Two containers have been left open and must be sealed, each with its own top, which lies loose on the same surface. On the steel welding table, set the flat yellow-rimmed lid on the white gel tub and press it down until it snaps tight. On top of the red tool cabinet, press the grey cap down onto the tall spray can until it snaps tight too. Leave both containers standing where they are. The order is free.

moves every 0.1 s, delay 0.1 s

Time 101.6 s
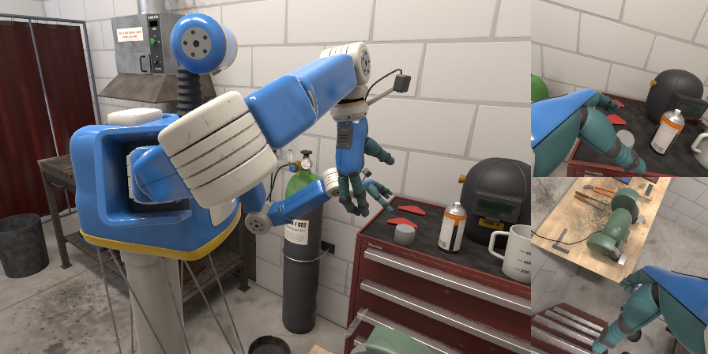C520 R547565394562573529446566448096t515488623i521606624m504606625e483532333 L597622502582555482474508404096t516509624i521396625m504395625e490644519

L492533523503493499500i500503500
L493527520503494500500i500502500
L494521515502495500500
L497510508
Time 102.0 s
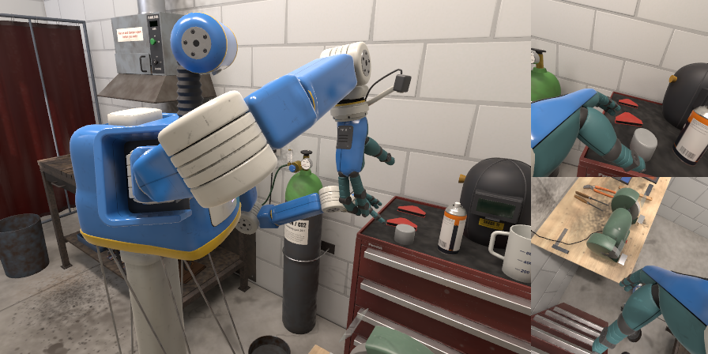C520 R547565394562573529446566448096t515488623i521606624m504606625e483532333 L594636511583555493483512402092t516507624i521400625m504399625e480645522

hold
hold
L499499500
hold
L506501500
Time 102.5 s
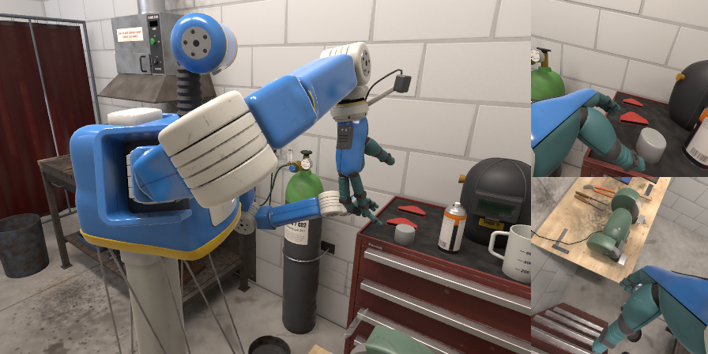C520 R547565394562573529446566448096t515488623i521606624m504606625e483532333 L594639514584555495486513402092t516507624i521399625m504399625e478645522

L520505500
L533510500e528497497
L541514499e534495496
L540515499501500500500e533495495
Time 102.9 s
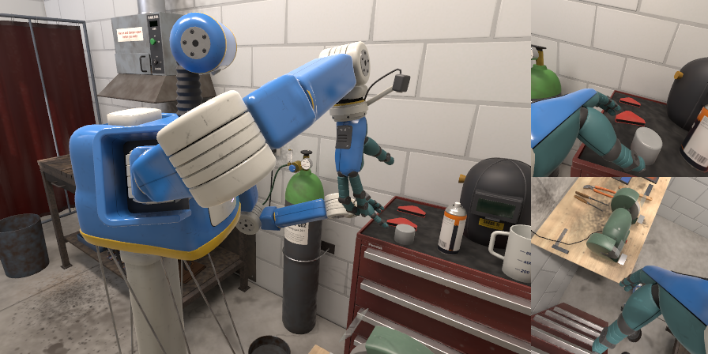C520 R547565394562573529446566448096t515488623i521606624m504606625e483532333 L601641513584555495486513402092t516507624i521399625m504399625e484645521

L533514499
L523511500
L516508500
L512507499
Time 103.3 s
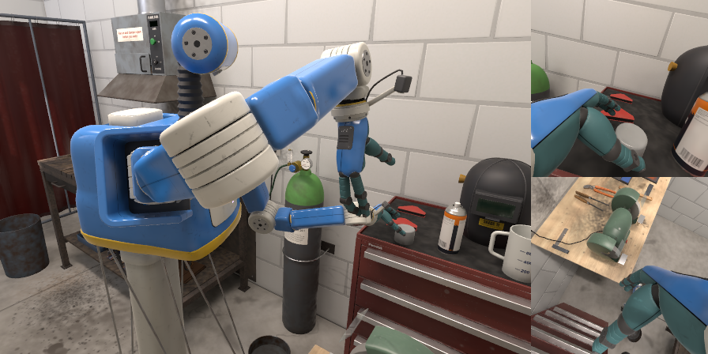C520 R548566394562573529446566448096t515488623i521606624m504606625e483532333 L615648513583555495486514402092t516507624i521399625m504399625e495643519

L509505499
L506503499
hold
hold
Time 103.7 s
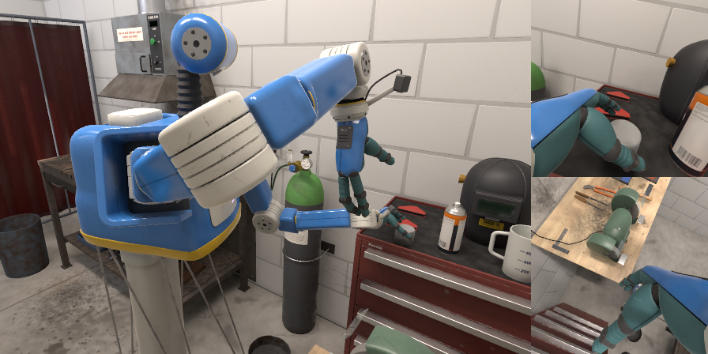C520 R547565394562573529446566448096t515488623i521606624m504606625e483532333 L620650513584555495486514402092t516507624i521399625m504399625e498642518

hold
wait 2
Lt500486500i500513500m500512500
hold
Lt499487500i500512500m500512500
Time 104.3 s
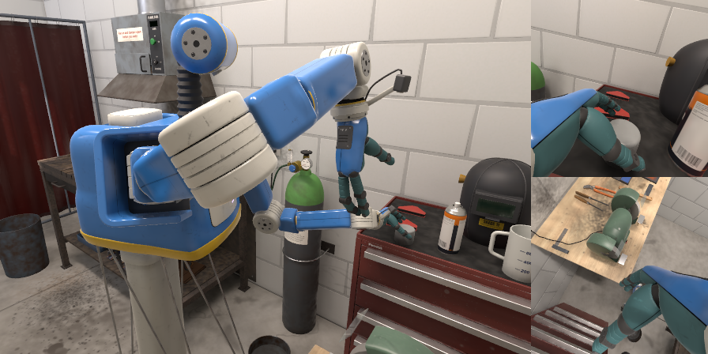C520 R547565394562573529446566448096t515488623i521606624m504606625e483532333 L620650513584555495486514402087t516504624i521402625m504401625e498642517

Lt499488500i500512500m500512500
Lt500487500i500513500m500512500
Lt500487500i500512500m500512500
Lt500501500i500512500m500499500
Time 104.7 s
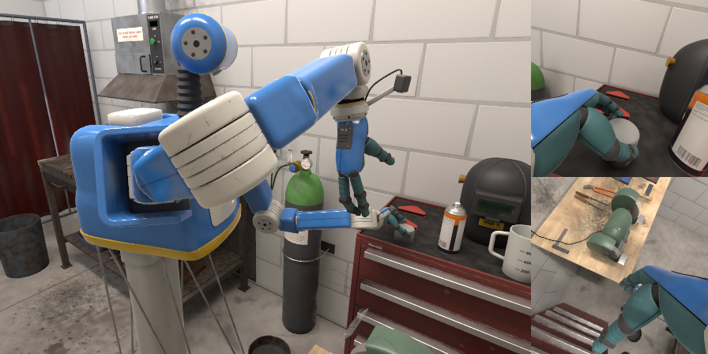C520 R547565394562573529446566448096t515488623i521606624m504606625e483532333 L620650513584555495486514402057t515490624i521420625m504415626e498642517

Lt499500500i500505500m500501499
Lt500494500i500501500m500502499
Lt501486499i499502499m500504499
Lt501483498i499505498m500505499
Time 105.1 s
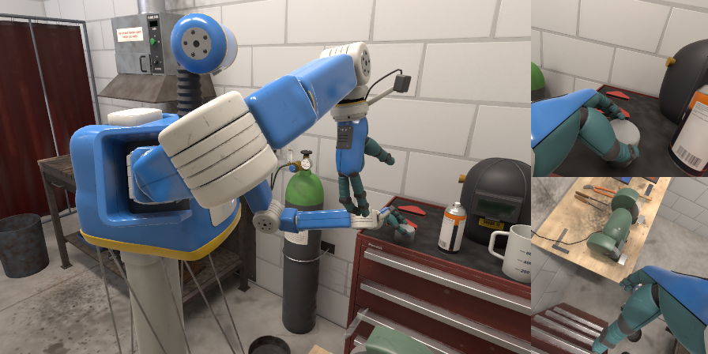C520 R547565394562573529446566448096t515488623i521606624m504606625e483532333 L620650513584555495486514402055t515491625i522426626m504415625e498642517

Lt501486498
L499494501t501486498i500509498m500507499
L500484501499500500500t500487499
L502471499
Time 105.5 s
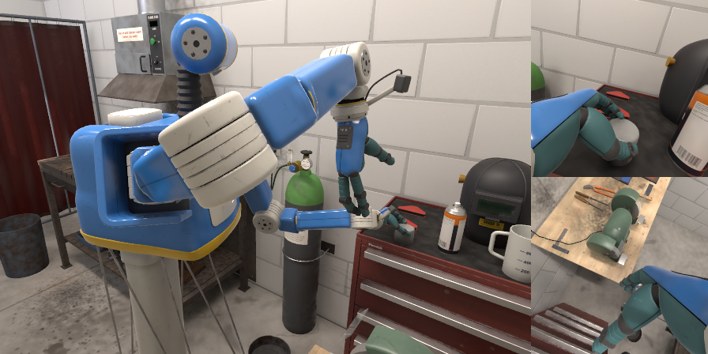C520 R547565394562573529446566448096t515488623i521606624m504606625e483532333 L620650513583555495486514402052t516487624i521424625m504415625e498642518

L504459497500501500500e516493502
L506452496e521491502
L507449496500501500500e524489500
L508448496500501500500
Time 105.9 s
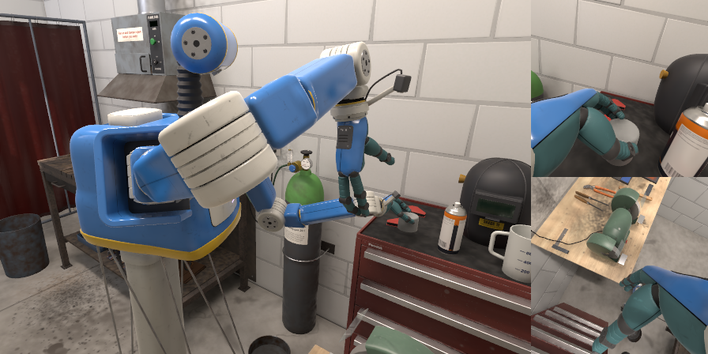C520 R547565394562573529446566448096t515488623i521606624m504606625e483532333 L621636512583555494485513402052t516487624i521425625m504416625e503640518

L508448496500502500500
L510451494
L515452492500502500500e533481493
L523458487500503500500e535478492
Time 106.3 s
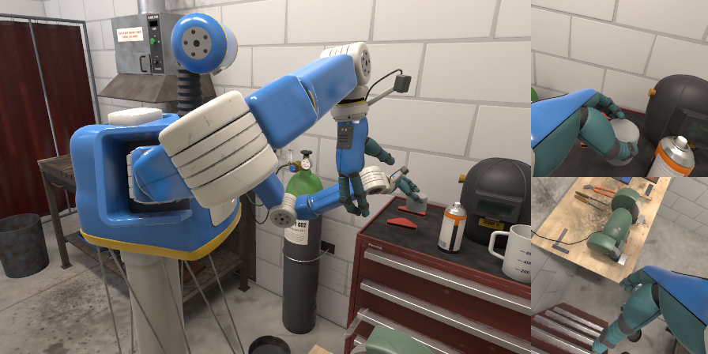C520 R547565394562573529446566448096t515488623i521606624m504606625e483532333 L625618510583555493483513402052t516487624i521425625m504416625e514635516

L531466484500504499500e535475490
L535475481500504499500e532475487
L536484481500504500500
L532493483500503500500
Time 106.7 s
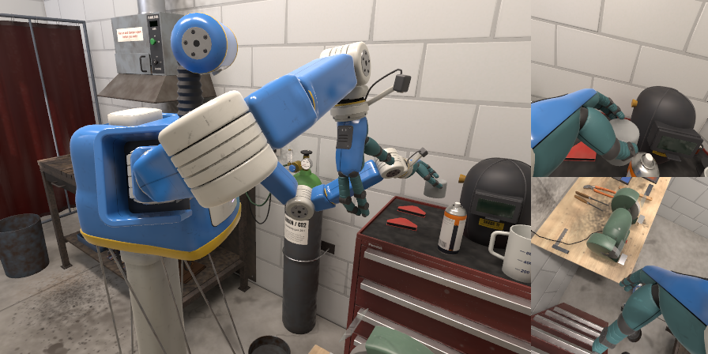C520 R547565394562573529446566448096t515488623i521606624m504606625e483532333 L637602504583555489478513403052t516487624i521425625m504416625e527625512

L525500486
L518504489500501499500
L512504492
L507502495
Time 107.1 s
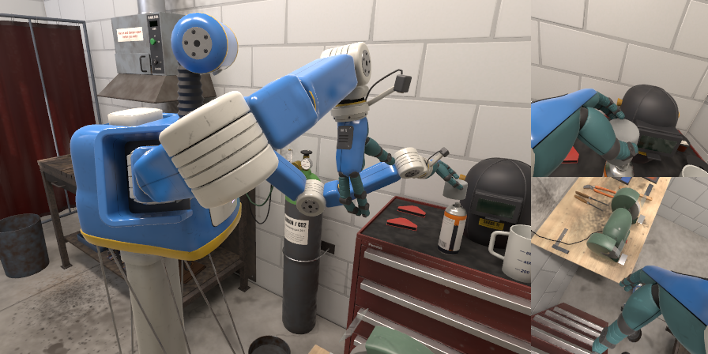C520 R547566394562573529446566448096t515488623i521606624m504606625e483532333 L648601498582555487476513404052t516487624i521425625m504416625e534619507

L503502498
L500501500
L499500500
hold
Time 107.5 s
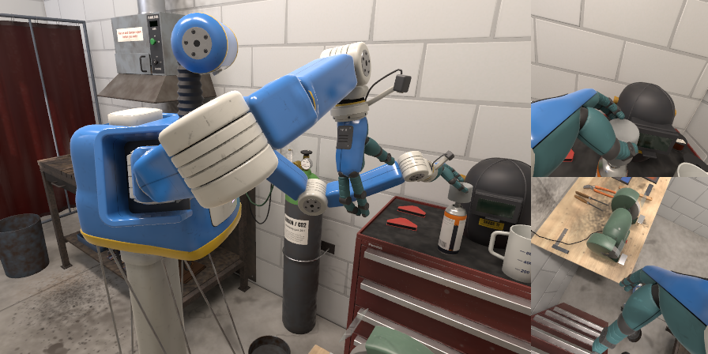C520 R547565394562573529446566448096t515488623i521606624m504606625e483532333 L651603496583555486475513404052t516487624i521425625m504416625e535618506

hold
hold
L497503500t500482497i499512498m500508499
L497509499t500480497i499513498
L497513499i499514498m500509499
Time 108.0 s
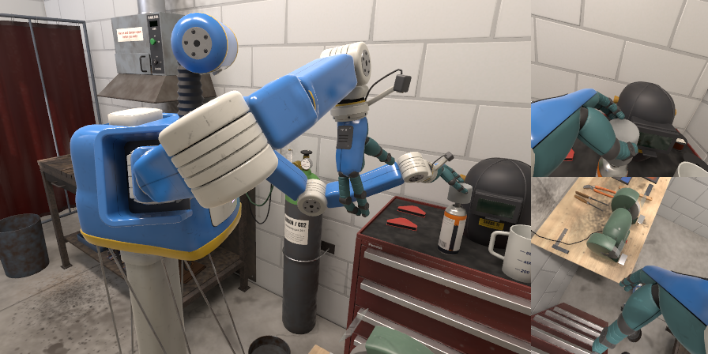C520 R547565394562573529446566448096t515488623i521606624m504606625e483532333 L651605496583555486475513404052t515487624i521425625m504416625e535619506

L498514499t501479497
L498514500
L498513500t500481497i500504499m501514498
L499512500i500499500m502516497
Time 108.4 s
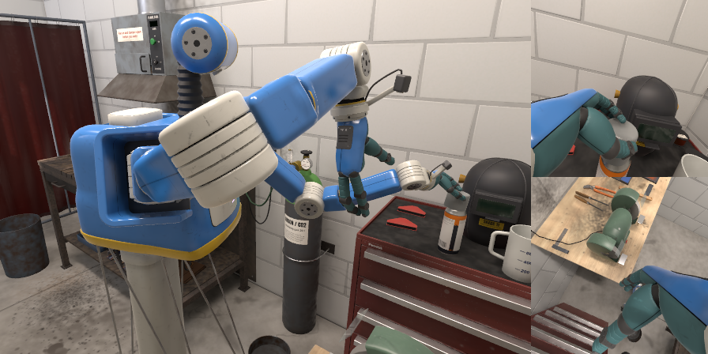C520 R547565394562573529446566448096t515488623i521606624m504606625e483532333 L651611496583555486475513404046t516485624i521435624m503412626e533621506

L499511500
L500511500e499501502
L500515501e499501502
L502520502e499502501
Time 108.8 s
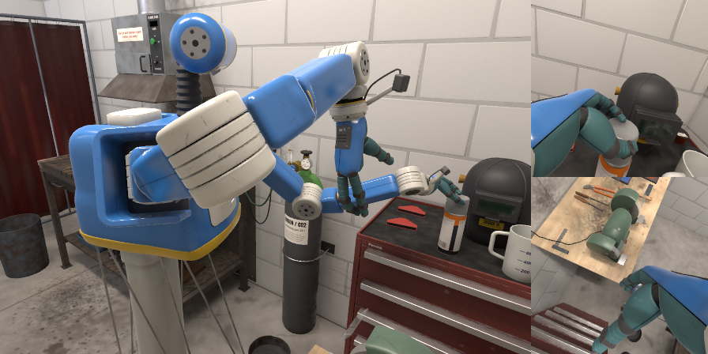C520 R547565394562573530447566448096t515488623i521606624m504606625e483532333 L650613495584553486475514404046t517485624i522434624m503412626e531622506

L503525503
L504529503t499482497i498504499m500513498
L505532504
L506532504
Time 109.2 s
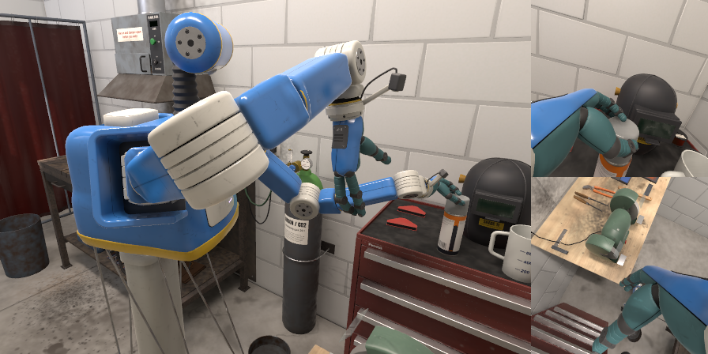C520 R545565393562573530447567448096t515488623i521606624m504606625e483532333 L650614494585551487476516404046t519483624i524433624m504411626e531623506

L506530505
L506522506
L505513507
L504506507
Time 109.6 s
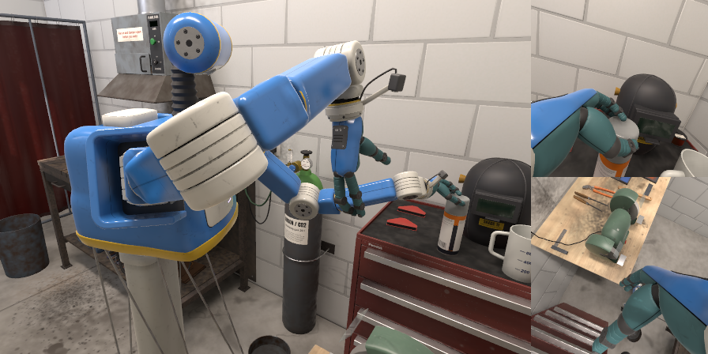C520 R545565393562573530447567448096t515488623i521606624m504606625e483532333 L650614494585551487475516404046t519483624i524433624m504410626e531623506

L502500506
L500500504
hold
hold
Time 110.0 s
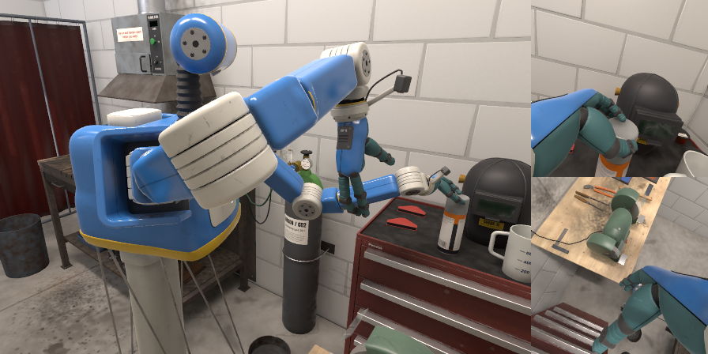C520 R547566394562573530446566448096t515488623i521606624m504606625e483533333 L651613495583554487475514404046t517483624i522433624m503411626e532622506

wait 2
Lt500491499i499502500m501507500
L500501502t501500500i501500500m500501500
Lt500502500i500498500m500498500
L500500501t500504500i500495500m500496500
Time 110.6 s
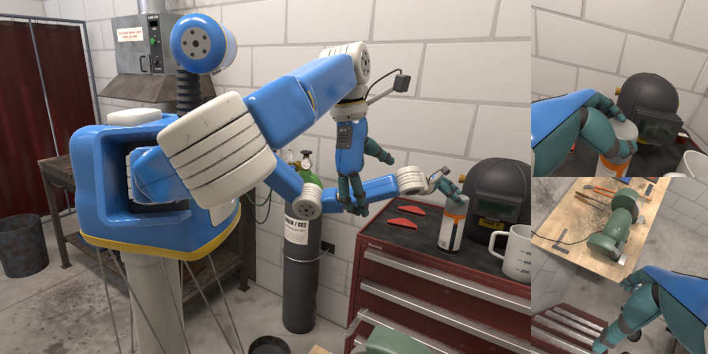C520 R547565394562573530446566448096t515488623i521606624m504606625e483532333 L650613495583554487475514404048t516484625i522433624m503410626e532622506

Lt499512500i500481502m500490500
L499498501t499523499i500463501m501478496
L495494502t499519500i499462498m501483497
L491488502i498481498m501493499
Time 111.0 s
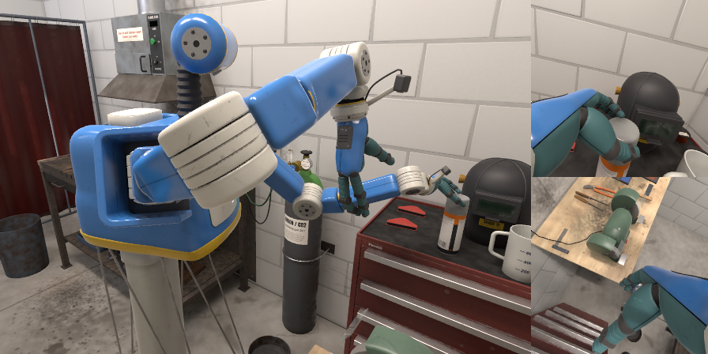C520 R547565394562573530446566448096t515488623i521606624m504606625e483532333 L650614495583555486475513404074t516496625i523415626m503399626e532622506

L486483503i499499500m500505502
L481480503i499506502m500509502
L472480505m500508501e492507509
L463482506e486511511
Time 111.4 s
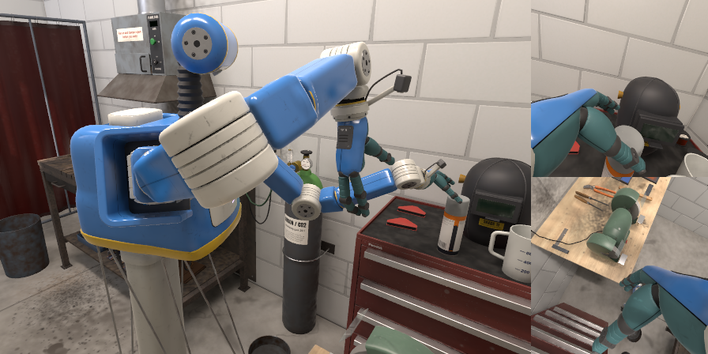C520 R547565394562573529446566448096t515488623i521606624m504606625e483532333 L646608496583555486475513404096t515508624i521397625m504395625e530624507

L459486507e483514511
L459489507e482514509
L465492506
L472493505
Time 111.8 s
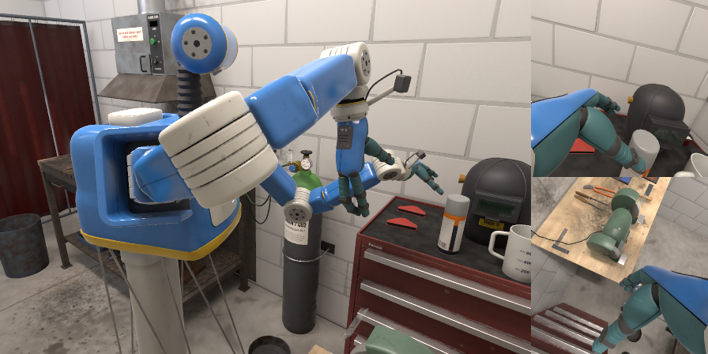C520 R547565394562573529446566448096t515488623i521606624m504606625e483532333 L631603499583555486475513404093t515508624i521399626m504399626e523629512

L484496503
hold
hold
hold
